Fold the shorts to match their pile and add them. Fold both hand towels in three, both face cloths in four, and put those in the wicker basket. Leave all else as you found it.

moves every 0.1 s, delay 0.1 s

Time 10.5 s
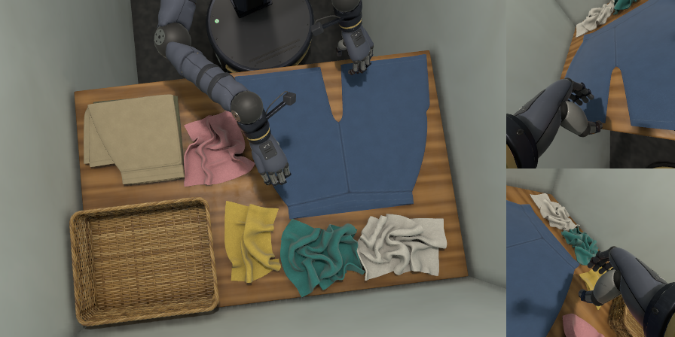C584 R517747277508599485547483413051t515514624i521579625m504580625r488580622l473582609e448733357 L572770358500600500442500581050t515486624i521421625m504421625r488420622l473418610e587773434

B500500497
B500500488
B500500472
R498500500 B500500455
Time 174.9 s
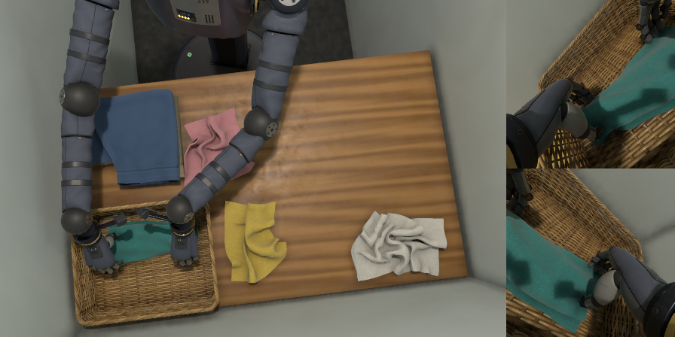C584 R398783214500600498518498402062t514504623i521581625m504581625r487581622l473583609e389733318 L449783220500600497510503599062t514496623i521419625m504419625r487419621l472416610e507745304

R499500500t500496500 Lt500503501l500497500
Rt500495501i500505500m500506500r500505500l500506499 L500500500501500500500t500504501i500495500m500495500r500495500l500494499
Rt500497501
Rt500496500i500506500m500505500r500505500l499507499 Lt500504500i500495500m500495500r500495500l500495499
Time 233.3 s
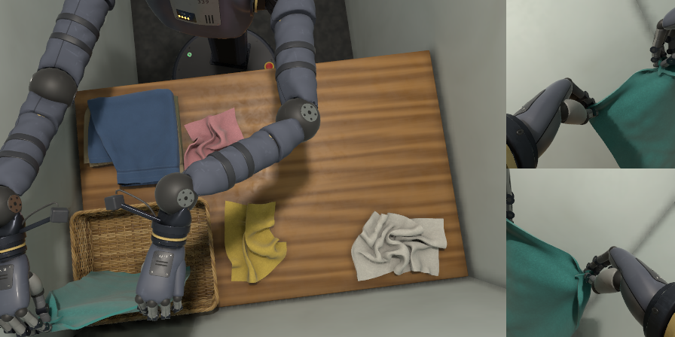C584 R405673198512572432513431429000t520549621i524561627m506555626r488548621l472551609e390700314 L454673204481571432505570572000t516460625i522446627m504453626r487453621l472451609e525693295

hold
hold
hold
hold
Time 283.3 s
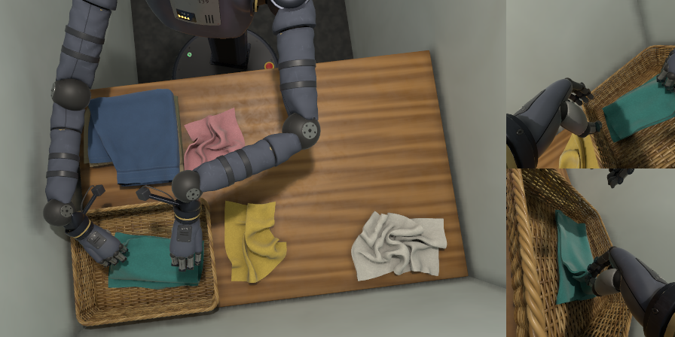C584 R403774217502594467579479443000t516544621i521558626m504559625r487551622l472553609e381738323 L455745221491595469506531595050t514486624i521421625m504421625r487420622l472419609e531725296

hold
hold
hold
hold
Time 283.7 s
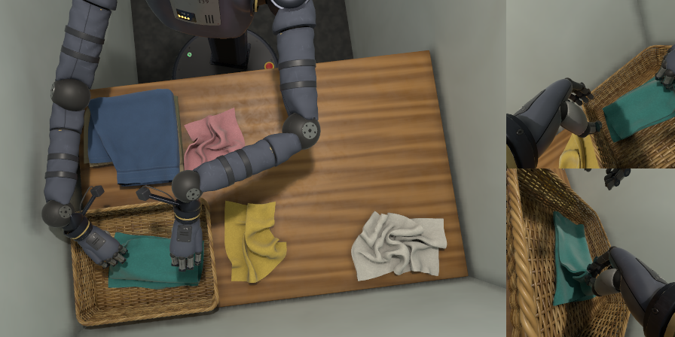C584 R403772217502594467579479443000t516544621i521558626m504559625r488551622l472553609e381737322 L455745221491595469506531595050t514486624i521421625m504421625r487420622l472419609e531725296

R500499499500500502500e498496499
R501497499501500504500
R502495498502500507500
R503495498502501509500
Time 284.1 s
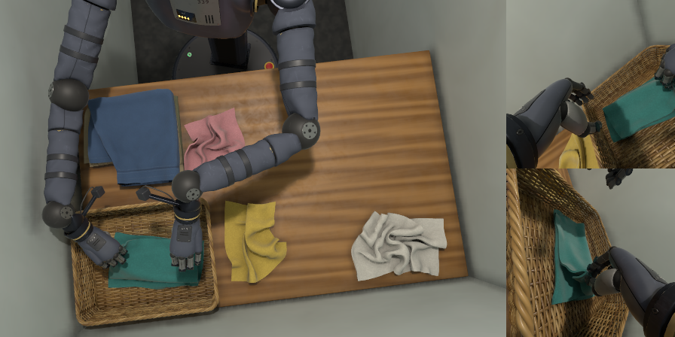C584 R403772216498595468580482443000t516544621i521558626m504559625r488551622l472553609e381735322 L455745221491595469506531595050t514486624i521421625m504421625r487420622l472419609e531726296

R503495498502501510500
R503496498503501510500
R502496498502501508500
R502497499501500506500t505533480m501486494
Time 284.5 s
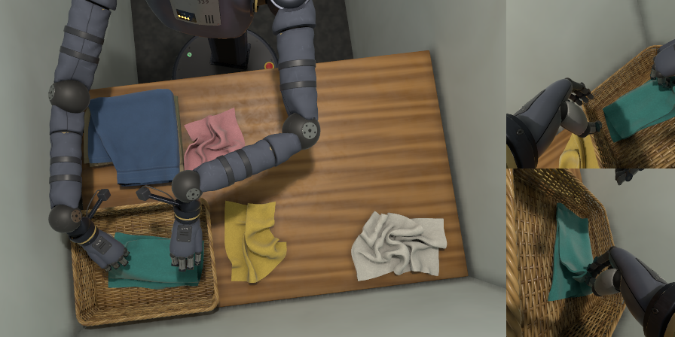C584 R404770215484594471581496441000t516544621i521558626m504559625r488551622l472553609e383731319 L455745221491595469506531595050t514486624i521421625m504421625r487420622l472419609e531726296

R500498500t503524487i499480491m501490496r500503500l500503500
Rt500505498i499492497m500497499r500507500l500507500
R498500501t498486503i499507500m500507500r500511500l500515500
R498500501t497489503i497503500m500502500r500508500l500507500
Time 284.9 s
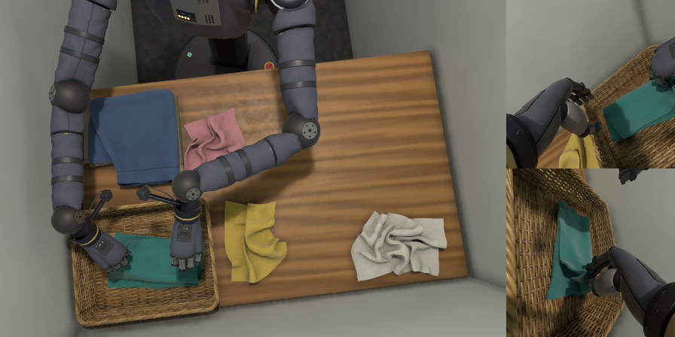C584 R404769215480594472581499442001t517542622i523558626m504559626r488555621l472557609e384730319 L455745221491595469506531595050t514486624i521421625m504421625r487420622l472419609e531726296

R498499502t498479502i498511499m500510499r500510500l500509500
Rt500493501i499503500m500501500r500504500l500502500
R499499501t500490500i499509500m500509500r500511500l500510500
R499500501t501499500i500502500m500502500r500505500l500505500
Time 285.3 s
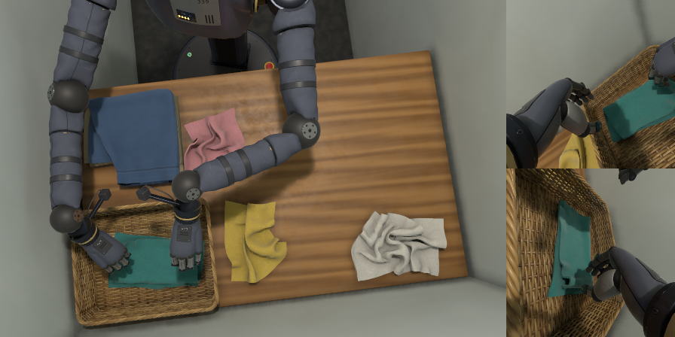C584 R403769216480594472581499442026t515526625i521566626m504566625r487565622l472567609e383730319 L455745221491595469506531595050t514486624i521421625m504421625r487420622l472419609e531726296

R498500501t500493500i500508500m500508500r500509500l501509500
Rt500499500i500502500m500501500r500502500l501502500
R499499501t500493500i500508500m500507500r500507500l500507500
R499499502t500498500i500502500m500502500r500502500l500502500
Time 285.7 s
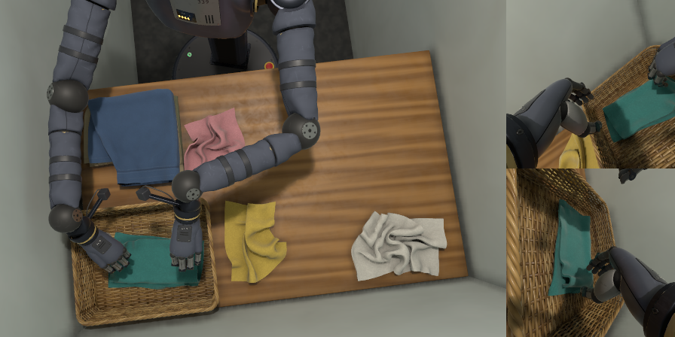C584 R403769216481594472581499442036t515522625i521572626m504572625r487573622l473575609e383730319 L455745221491595469506531595050t514486624i521421625m504421625r487420622l472419609e531726296

R498499502t500493500i500507500m500507500r500507500l500507500
hold
R499499501r500504500
R499499501
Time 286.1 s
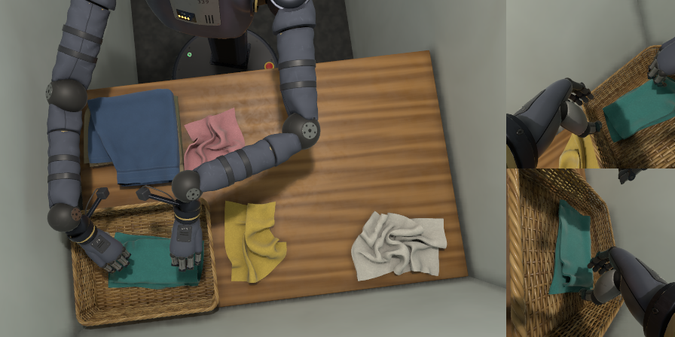C584 R402769217481594472581499442048t515515625i521579626m504579625r487579622l473581609e382731320 L455745221491595469506531595050t514486624i521421625m504421625r487420622l472419609e531726296

hold
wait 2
R501501500t500499500m500501500r500501500l500501500 L499503501
Rt500497500i500502500m500502500r500502500l500503500 L497507501501500499500
R502502501500500498500 L494511501502500499500
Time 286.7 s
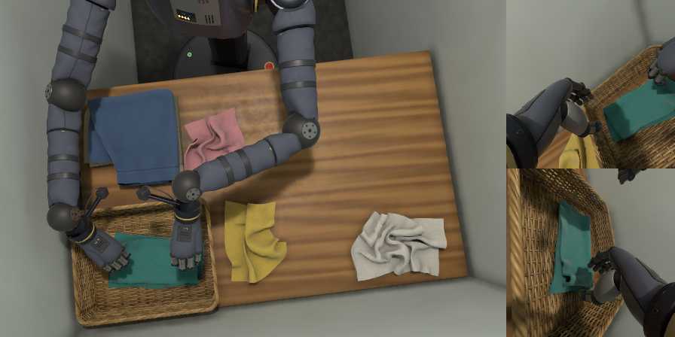C584 R402769217481594472581499442050t515514625i521580626m504579625r487580622l473582609e381731320 L454745221491595469506531595050t514486624i521421625m504421625r487420622l472419609e531726296

R503502501500501497500t500497500i500503500m500503500r500503500l500503500 L493514501502500499500
R503502501500501497500t500498500i500503500 L492515502502500499500
R504502501499500498500t500497500i500504500m500504500r500504500l500503500 L491515502503500499500
R504503501499500498500 L492515501503500499500
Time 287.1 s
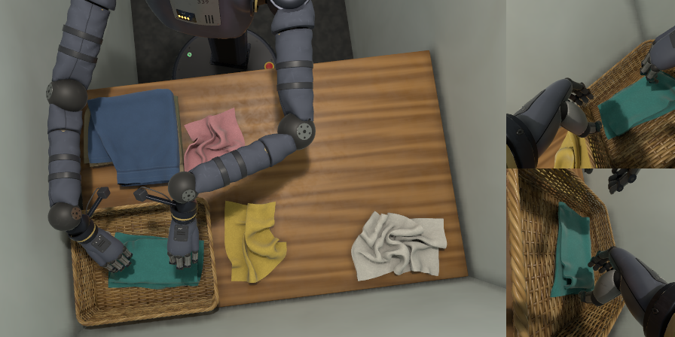C584 R403769217483595472581497441056t515511625i521582626m504582625r487583622l472586609e381732320 L452751222492596472507528596050t514486624i521421625m504421625r487420622l472419609e528728296

R503503501500500497500t500496500i500503500m500504500r500504500l500503500 L492515502503500499500
R503502501500500497500i500502500 L492515502
R504502501499500497500t501496500i500504500m500504500r500504500l500503499 L492515502502500499500
R504503501499500497500 L493515501503500499500
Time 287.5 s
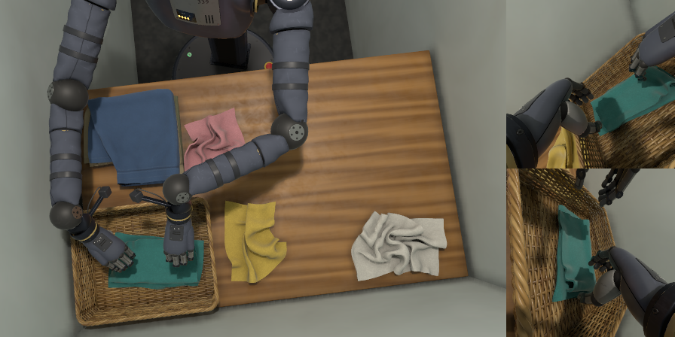C584 R405771218487595471580493441064t514508625i521586626m504586625r487587622l472589609e381733321 L448757223494597476507524597050t514486624i521421625m504421625r487420622l472419609e524730296

R503503501500501497500t500495500i500504500m500504500r500504500l500504498 L493515501503499499500e490501500
R503503501500501497500 L492516501503499499500e490501501
R504503501499500497500t500495500i500504500m500504500r500504500l500505498 L492515502503500499500
R503503501499500496500m500503500r500503500 L493515502504500499500
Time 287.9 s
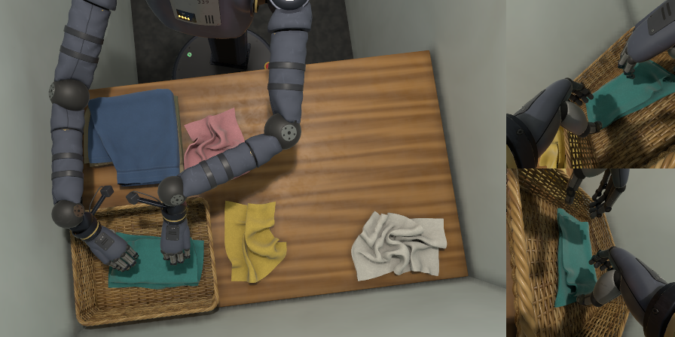C584 R406772218491595471579489440072t515503625i521590626m504590625r487591622l473590609e381735322 L445764223495598481507520598050t514486624i521421625m504421625r487420622l472419609e519731297

R503504501499500496500t500495500i500505500m500505500r500505500l499507497 L493515501504500499500
R502505500499501496500t500496500i500505500m500505500r500505500l499506497 L494515500504500498500
R502505500499501495500t500495500i500505500m500505500r500505500l499506497 L494516501504500498500
R501505501499500495500i500503500m500504500r500504500l499506497 L496515501504499498500
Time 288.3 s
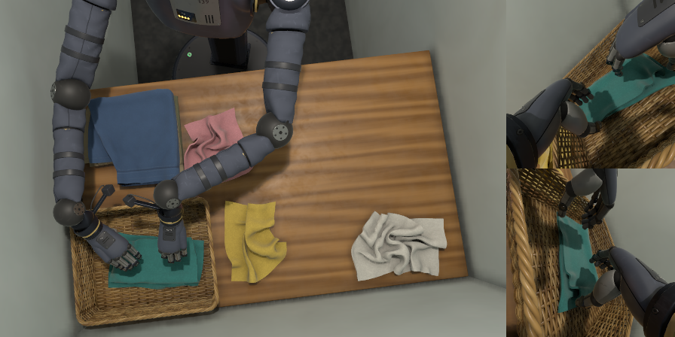C584 R408774218496595469578484440083t515498625i521596626m504596625r487596622l473593608e381738323 L442771224497599487507514599050t514486624i521421625m504421625r487420622l472419609e514732298

R501506501500500497500 L498514500503499499500
R500507500500500499500t500499500 L500512500
R501507500 L500512500
R501507500 L501512500
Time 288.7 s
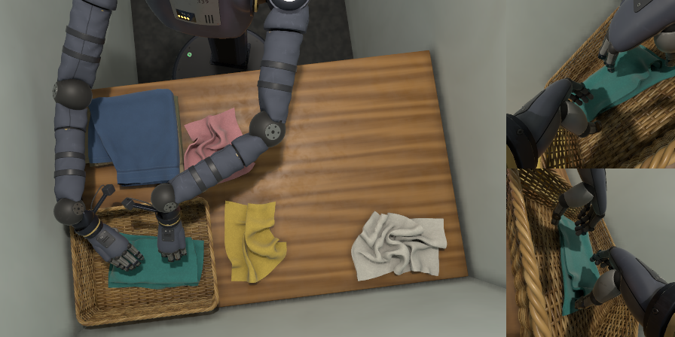C584 R408776218501595469577479440090t515495625i521599626m504599626r487600622l473596607e381740324 L441777224499600491507509599050t514486624i521421625m504421625r487420622l472419609e511734299

R500507500 L500511500
R500509501 L500510500
R500510501 L500509500
R500509500 L500506500
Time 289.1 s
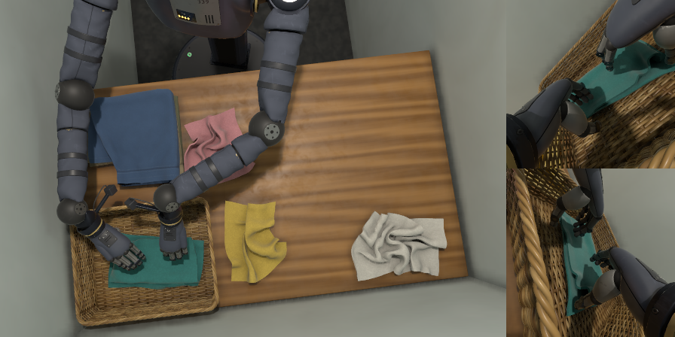C584 R408780218501595469577479440090t515494625i521599626m504599625r487600622l473596606e382741324 L441782224499600491507509599050t514486624i521421625m504421625r487420622l472419609e510736299

R500506500 L500503500
R500503500
hold
hold
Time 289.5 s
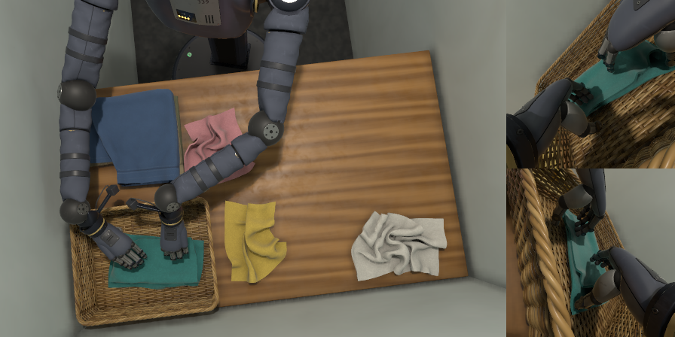C584 R408783218501595469577479440090t515494625i521599626m504599625r487600622l473596606e383742324 L441784224499600491506509599050t514486624i521421625m504421625r487420622l472419609e510737300

R500501500 L500501500
hold
R500501500 L500501500
hold
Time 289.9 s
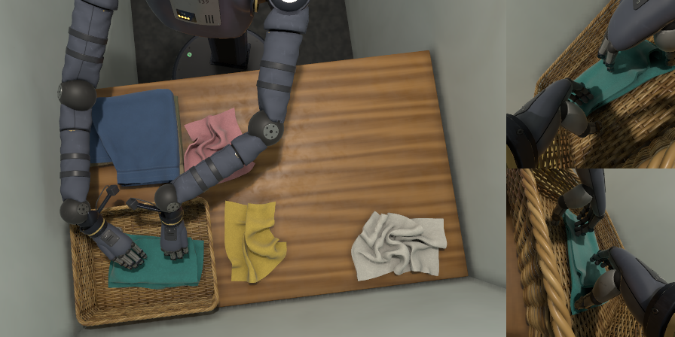C584 R408783218501595469577480440090t515494625i521599626m504599625r487600622l473596606e383742324 L441784224499600491506509599050t514486624i521421625m504421625r487420622l472419609e510737300

hold
R500501500 L500501500
L500502500
hold
R500501500
Rt501500499
hold
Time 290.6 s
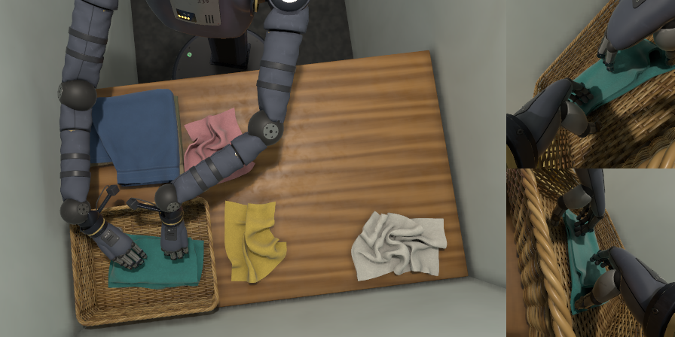C584 R408783218501595469577480440090t515494625i521599626m504599625r487600622l473596606e383742324 L441785224499600491507509599050t514486624i521421625m504421625r487420622l472419609e510737300

hold
L500501500
L500502500
hold
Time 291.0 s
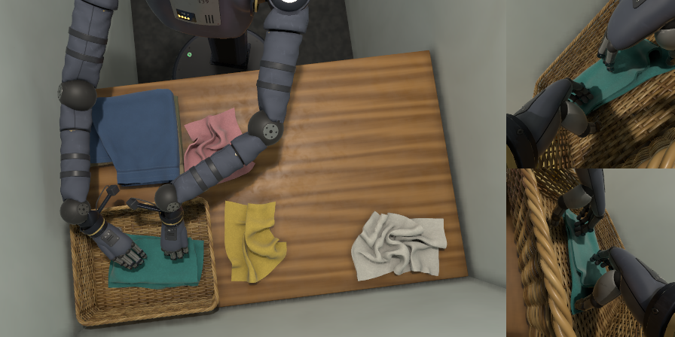C584 R408783218501595469577480440090t515494624i521599626m504599625r487600622l473596606e383742324 L441785224499600491507509599050t514486624i521421625m504421625r487420622l472419609e510737300

Rt501501501
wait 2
L501501500
L503502500
L505502500
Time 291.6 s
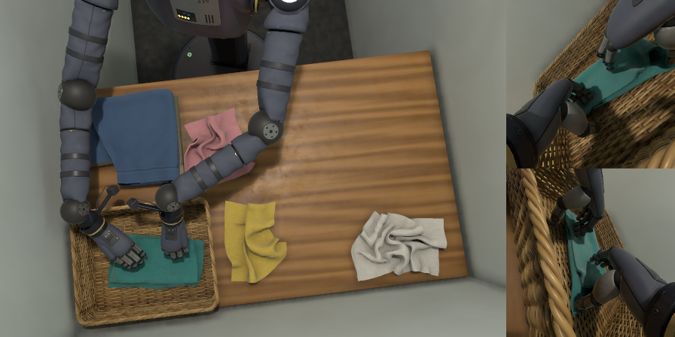C584 R408783218501595469577480440090t515494624i521599626m504599625r487600622l473596606e383742324 L441785224499600491507510599050t514486624i521421625m504421625r487420622l472419609e510737300

L507501500
L508501500
L507501500
L507501500m499500500e507498498
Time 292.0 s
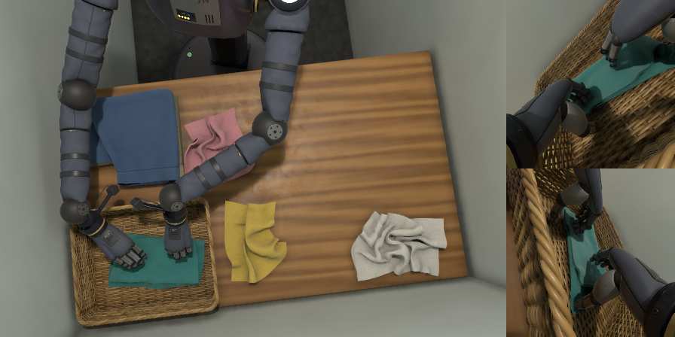C584 R408783218501595469577480440090t515495624i521599626m504599625r487600622l473596606e383742324 L443785224499600490507510599050t514486624i521420625m504420625r487420622l472419609e512738300

L507501499
L507501499i501501500
L506501500
L506501500
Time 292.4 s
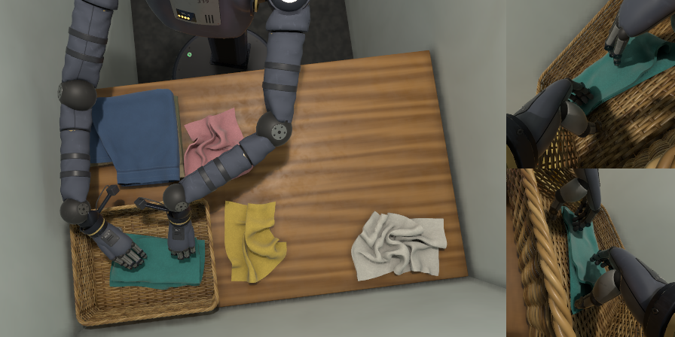C584 R408783218501595469577480440089t515495624i521599626m504599625r487600622l473596606e383742324 L446785224499600490507510599051t514486624i522421625m504421625r487420622l472419609e515738299

Rt501499500 L505501500
Li499501501
hold
Rt500498500
Li499500500m500500501
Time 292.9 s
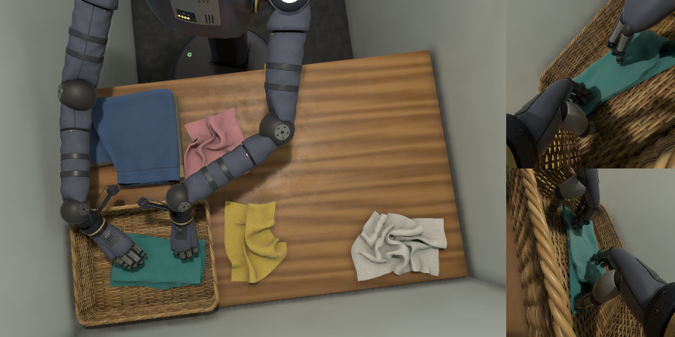C584 R408783218501595469577480440089t516495625i521599626m504599625r487600622l473596606e383742324 L448785224499600490507510599050t514486624i522421626m504421625r487420622l472419609e517738299

hold
R500499500500501499500
R501497500500503498500t500497499
R502496500500505498500 Li499500499
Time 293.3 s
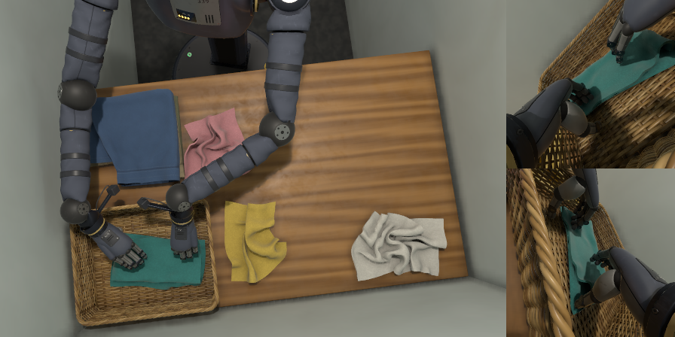C584 R408783218501595469576479439089t515495625i521599626m504599625r487600622l473596606e383742324 L448785224499600490507510599050t514486624i521421626m504421626r487420622l472419609e517738299

R504496500500506498500
R505497499500506498500t500501500
R506499499501507497500 Lm501500499
R507499498501507497500
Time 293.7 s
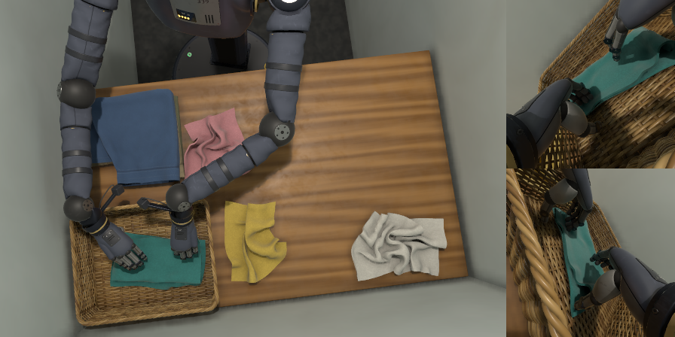C584 R410781218501595469570477432091t515493624i521599626m504599625r487600622l473596606e381744325 L448785224499600490507510599050t514486624i520421625m504421626r487420622l472419609e517738299

R506500497501507497500 Li501500500
R505500495501505498500
R504500494501504499500
R503500493500503500500
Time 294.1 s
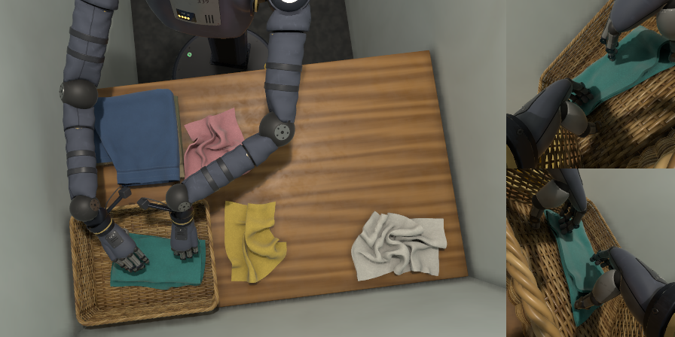C584 R412781217502596470563476426090t515494624i521599626m504599625r487600622l473597606e383744325 L448785224499600490506510599050t514486624i521421625m505421625r487420622l472419609e517738299

R503501492500502500500
R501501491 Lm499500501
R501500491500501500500 Li500500501
R501500493
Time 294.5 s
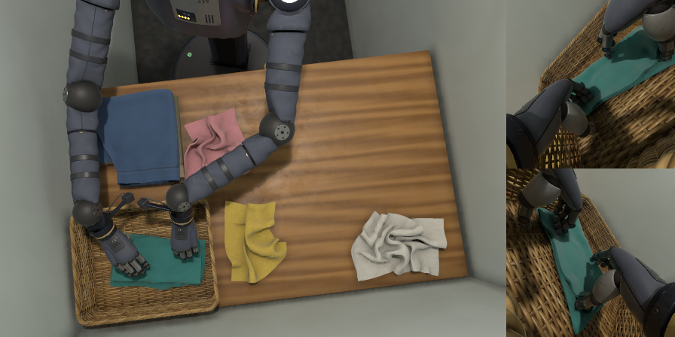C584 R413782213502596471561476424090t515494624i521599626m504599625r487600622l473597606e386742323 L448785224499600490506510599050t514486624i521421625m504421625r487420622l472419609e517738299

R500500495
hold
R500500499
Li500499500
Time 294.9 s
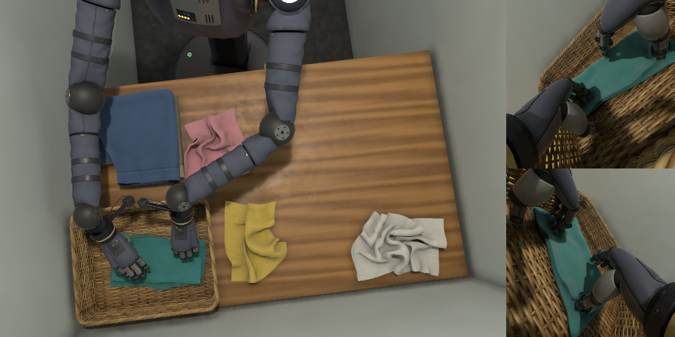C584 R413782211502596471560476424090t515494624i521599626m504599625r487600622l473597606e389740321 L448785224499600490507510599050t514486624i521421626m504421626r487420622l472419609e517738299

hold
Li500499499
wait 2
R499500499
hold
R500500500
hold
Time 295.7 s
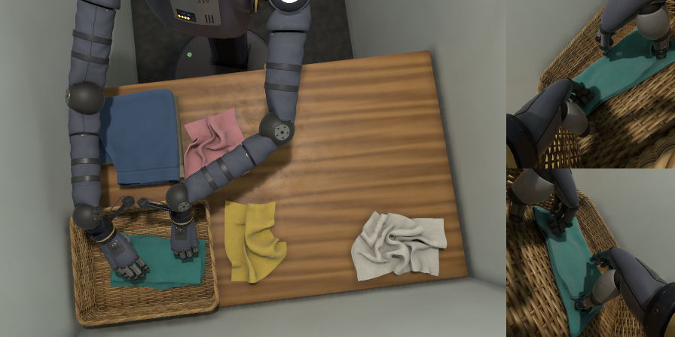C584 R413782211501596471560476424090t515494624i521599626m504599625r487600622l473597606e389740321 L448785224499600490507510599051t514486624i521420625m504421626r487420622l472419609e517738299

Lm500500499
hold
R499500499500501500500 Li501500501
R497500499
R494500499 Lm500500501
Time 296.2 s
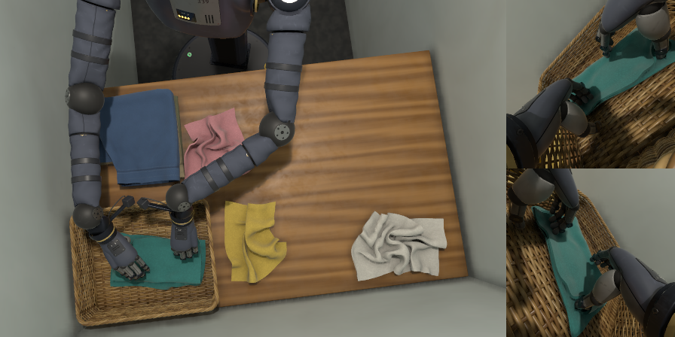C584 R413782211501596471560476424090t515494624i521599626m504599625r487600622l473597606e389740321 L448785224499600491507510599051t514486624i521420625m504420625r487420622l472419609e517738299

R491500499
R490500498
R490500498
R491500499t499500500
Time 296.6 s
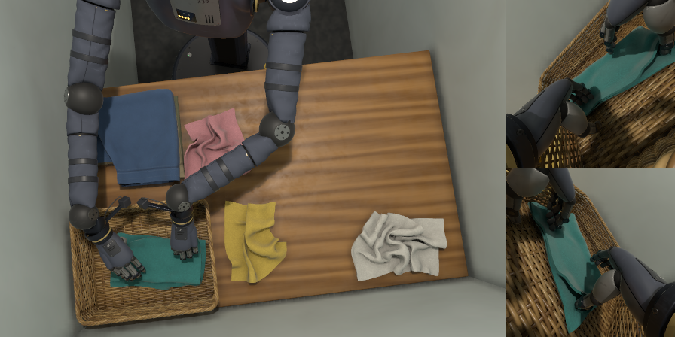C584 R410782211501596471560476423090t515494624i521599626m504599625r487600622l473597606e389739320 L448785224499600490506510599051t514486624i521421626m504420625r487420622l472419609e517738299

R490500499
R489500499500501500500 Li499500500
R490500499500502500500
R490501499500502500500
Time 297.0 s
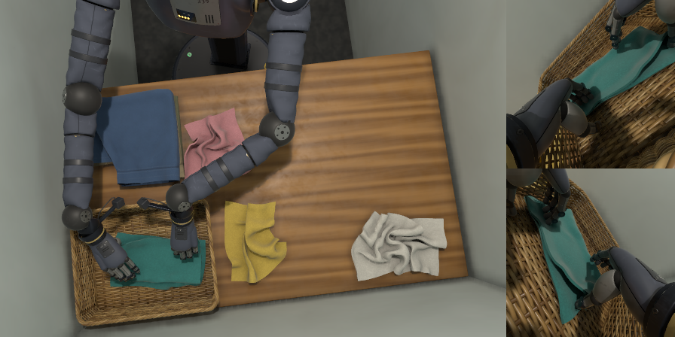C584 R405782210501596471559476423090t515494625i521599626m504599625r487600622l473597606e388737320 L448785224499600490506510599051t514486624i521421626m504420625r487420622l472419609e517738299

R490500499500502500500 Lm500501500
R490500500 Li500500499
R490500500500502500500
R490500501500503500500
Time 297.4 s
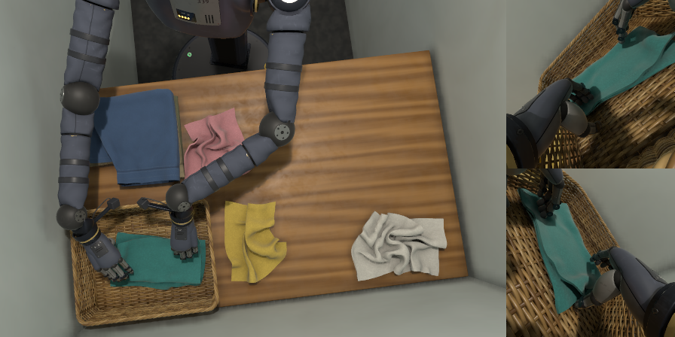C584 R401782210500596471557476422090t515494624i521599626m504599625r487600622l473597606e387737320 L448785224499600490507510599050t514486624i521421626m504421625r487420622l472419609e517738299

R490500501500503500500
R491500502500503500500
R491499502500503500500
R491500502
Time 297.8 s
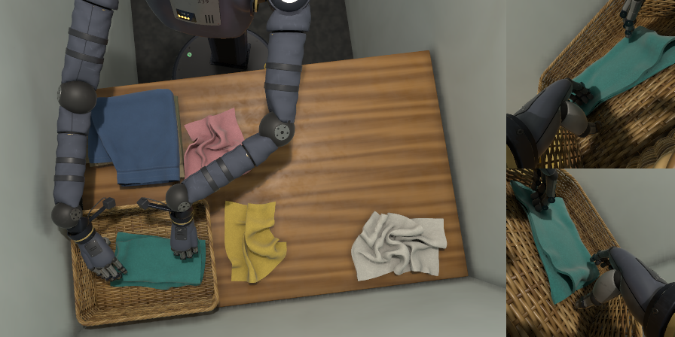C584 R397782211499596471553476419090t515494624i521599626m504599625r487600622l473597606e384738321 L448785224499600490507510599050t514486624i521421625m504421625r487420622l472419609e517738299

R493500502500501500500 Li501501501
R496500501500501500500
Lm501500500
R500500500
